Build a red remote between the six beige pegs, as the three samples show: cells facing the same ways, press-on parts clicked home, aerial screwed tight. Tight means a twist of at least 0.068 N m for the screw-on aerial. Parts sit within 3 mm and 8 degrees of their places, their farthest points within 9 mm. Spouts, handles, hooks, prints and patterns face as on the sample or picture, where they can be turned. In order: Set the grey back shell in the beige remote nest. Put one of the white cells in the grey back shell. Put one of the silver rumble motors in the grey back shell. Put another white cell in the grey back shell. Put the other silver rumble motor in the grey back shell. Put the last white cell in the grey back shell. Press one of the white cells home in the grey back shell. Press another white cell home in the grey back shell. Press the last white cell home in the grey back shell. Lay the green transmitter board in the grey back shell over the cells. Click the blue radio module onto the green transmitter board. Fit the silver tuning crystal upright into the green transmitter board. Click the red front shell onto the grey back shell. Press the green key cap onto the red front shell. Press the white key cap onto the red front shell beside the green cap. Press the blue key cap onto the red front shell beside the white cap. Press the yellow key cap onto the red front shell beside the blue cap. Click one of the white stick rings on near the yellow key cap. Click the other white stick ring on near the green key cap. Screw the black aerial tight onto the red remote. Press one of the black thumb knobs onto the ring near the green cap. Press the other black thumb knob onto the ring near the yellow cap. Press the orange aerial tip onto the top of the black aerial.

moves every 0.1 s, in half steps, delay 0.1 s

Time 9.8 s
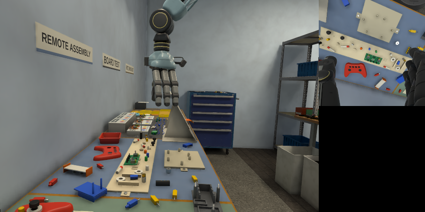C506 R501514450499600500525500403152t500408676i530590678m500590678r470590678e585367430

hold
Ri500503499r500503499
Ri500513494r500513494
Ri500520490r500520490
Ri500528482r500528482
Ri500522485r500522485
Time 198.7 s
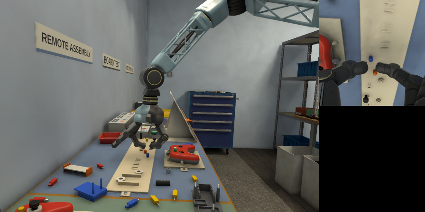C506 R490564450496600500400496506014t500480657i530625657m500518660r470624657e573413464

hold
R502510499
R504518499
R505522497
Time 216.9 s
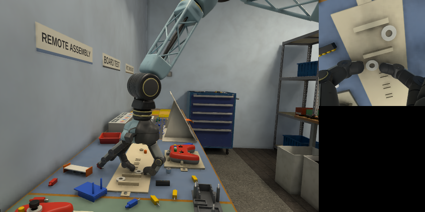C506 R485572412495600502407495536028t500473658i530624657m500524660r470624657e553410437

Rt500503500m500495500
Rt500503500
Rt500503500
Rt500499499
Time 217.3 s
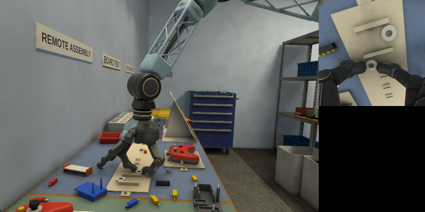C506 R485571412495600502407495536018t500477658i530624657m500519660r470624657e553410437

R500500500t500501499i500497503m500496498r500497503
Rt500501498i500493506m500495497r500493506
R500498500t500503499m500495498
R500484500i500494505m500494498r500494505
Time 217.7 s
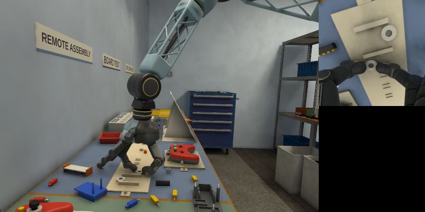C506 R485571412495600502407495536018t500477658i530622659m500518660r470622659e553410437

R501470502500502500500t500504499i500492506r500492506e516480509
R513456514500504500500t500505498i500492506m500493497r500492506e529466515
R528454531500508500500t500506497i500492506m500492496r500492506e537460521
R543460552500516500500i500493505r500493505
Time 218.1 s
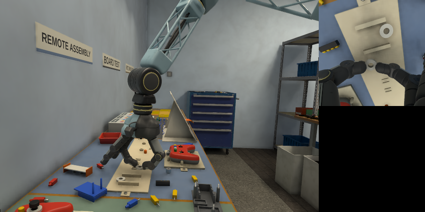C506 R486566413495600502407495537017t500477658i530613666m500517660r470613666e555406439

R559472569498526499500
R567482578499532498500i500498501r500499501
R568486581499536498500e549468531
R568486581499540498500i500499500e549470531
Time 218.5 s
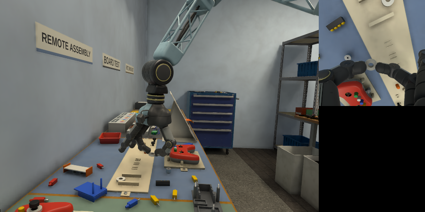C506 R497560426496600502415495552017t500477658i530607671m500517660r470607671e565397443

R568486581499542498500i500497502e550472529
R568486581499540498500i500495503e550472529
R567488578499536498500e550476529
R560490572500530500500i500498501e546480528
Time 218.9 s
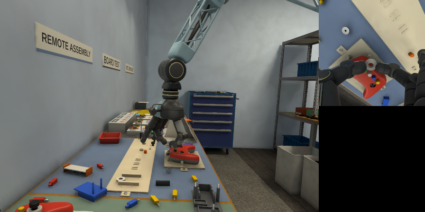C506 R511557442497600502433497574017t500477658i530604672m500517660r470607671e575391449

R553494561500522500500e539486524
R539502545501514498500i500499500
R526510531501508498500
R513510514i500498501
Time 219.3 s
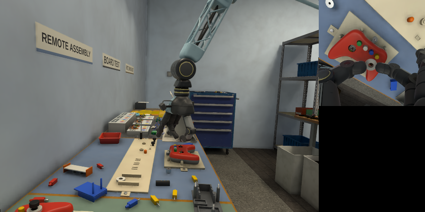C506 R522556455498600502446497584017t500477658i530602674m500517660r470607671e583388454

R505504506i500497501
hold
hold
R498508501i500496501
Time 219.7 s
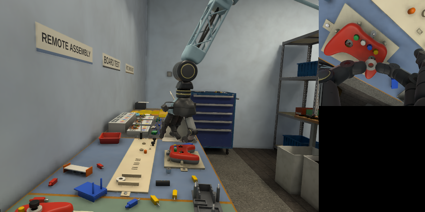C506 R524557457498600503447497585017t500477658i530598675m500517660r470607671e583388455

R496514501
R496518501
R496514499
R500512500
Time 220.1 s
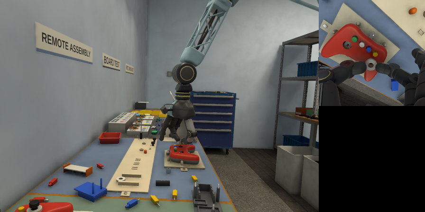C506 R523559458499600502447497585017t500477658i530594676m500517660r470607671e582390456

R500510500
R500508500
R500506500
hold
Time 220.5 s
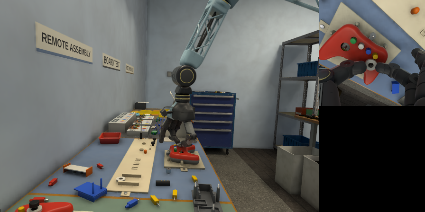C506 R523562457498600503447497585017t500477658i530594676m500517660r470607671e580392455

hold
hold
R500502500m500491496
R500506500t500506497m500490495
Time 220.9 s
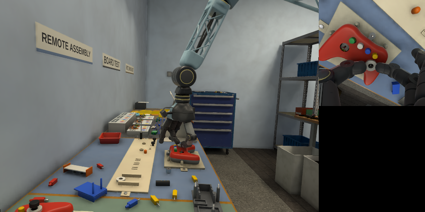C506 R523562458498600503447497585017t500477658i530594676m500517660r470607671e580392455

R500508500
R500508500
R500512500t500507497m500489495
R500514500t500508497m500488494
